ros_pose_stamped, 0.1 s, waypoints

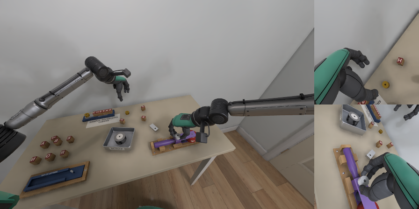R 431 -28 67, -1 0 -100, 40 92 0, 18, tips 14 29 124, 24 63 125, 6 62 124, -10 42 56, -22 42 51. L 593 279 153, 0 1 -100, -100 -1 0, 63, tips 15 -8 125, 24 -85 125, 6 -86 126, -10 -40 66, -21 -39 59. Base. Camera 151 15 488, 75 13 -65, 16 -99 -2
right_pose: {position: {x: 0.4306, y: -0.0280, z: 0.0666}, orientation: {x: -0.205, y: -0.979, z: 0.000, w: 0.005}}
right_gripper: {position: 0.0184}
right_thumb: {thumb_x: 0.0140, thumb_y: 0.0291, thumb_z: 0.1240}
right_index: {index_x: 0.0237, index_y: 0.0625, index_z: 0.1250}
right_middle: {middle_x: 0.0062, middle_y: 0.0625, middle_z: 0.1244}
right_ring: {ring_x: -0.0104, ring_y: 0.0424, ring_z: 0.0558}
right_little: {little_x: -0.0219, little_y: 0.0417, little_z: 0.0505}
left_pose: {position: {x: 0.5926, y: 0.2792, z: 0.1526}, orientation: {x: -0.711, y: 0.703, z: 0.001, w: 0.003}}
left_gripper: {position: 0.0629}
left_thumb: {thumb_x: 0.0154, thumb_y: -0.0076, thumb_z: 0.1245}
left_index: {index_x: 0.0237, index_y: -0.0854, index_z: 0.1254}
left_middle: {middle_x: 0.0059, middle_y: -0.0856, middle_z: 0.1256}
left_ring: {ring_x: -0.0098, ring_y: -0.0399, ring_z: 0.0660}
left_little: {little_x: -0.0215, little_y: -0.0392, little_z: 0.0593}
base: {forward: 0.0000, left: 0.0000, turn_left: 0.000}

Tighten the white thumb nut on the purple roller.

right_pose: {position: {x: 0.4272, y: -0.0272, z: 0.0656}, orientation: {x: -0.465, y: -0.885, z: 0.002, w: 0.004}}
right_gripper: {position: 0.0034}
right_thumb: {thumb_x: 0.0165, thumb_y: 0.0406, thumb_z: 0.1210}
right_index: {index_x: 0.0226, index_y: 0.0573, index_z: 0.1239}
right_middle: {middle_x: 0.0060, middle_y: 0.0578, middle_z: 0.1235}
right_ring: {ring_x: -0.0097, ring_y: 0.0418, ring_z: 0.0561}
right_little: {little_x: -0.0212, little_y: 0.0408, little_z: 0.0514}
left_pose: {position: {x: 0.5923, y: 0.2790, z: 0.1525}, orientation: {x: -0.711, y: 0.703, z: 0.001, w: 0.003}}
left_gripper: {position: 0.0636}
left_thumb: {thumb_x: 0.0154, thumb_y: -0.0075, thumb_z: 0.1245}
left_index: {index_x: 0.0237, index_y: -0.0855, index_z: 0.1254}
left_middle: {middle_x: 0.0059, middle_y: -0.0854, middle_z: 0.1256}
left_ring: {ring_x: -0.0098, ring_y: -0.0398, ring_z: 0.0660}
left_little: {little_x: -0.0214, little_y: -0.0388, little_z: 0.0594}
base: {forward: -0.0002, left: -0.0004, turn_left: 0.000}
